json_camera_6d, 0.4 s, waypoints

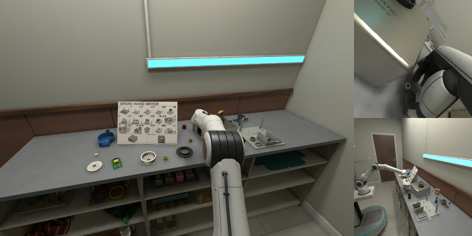R 273 207 959, 11 94 33, 92 -22 33, 14, tips 24 42 155, 24 91 156, 9 62 105, -14 57 94, -30 55 85. Base. Camera 649, 0 -88 -47
{"arm": {"position": [0.273, 0.207, 0.959], "rotation": [-0.384, -0.262, 0.885, 0.917, -0.224, 0.331], "gripper": 0.014, "thumb": [0.024, 0.042, 0.155], "index": [0.024, 0.091, 0.156], "middle": [0.009, 0.062, 0.105], "ring": [-0.014, 0.057, 0.094], "little": [-0.030, 0.055, 0.085]}, "base": [0.000, 0.000, 0.000]}

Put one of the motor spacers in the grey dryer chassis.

{"arm": {"position": [0.277, 0.222, 0.974], "rotation": [-0.385, -0.263, 0.885, 0.916, -0.224, 0.332], "gripper": 0.013, "thumb": [0.025, 0.042, 0.154], "index": [0.024, 0.091, 0.156], "middle": [0.009, 0.062, 0.105], "ring": [-0.014, 0.057, 0.094], "little": [-0.030, 0.056, 0.085]}, "base": [0.000, 0.000, 0.000]}
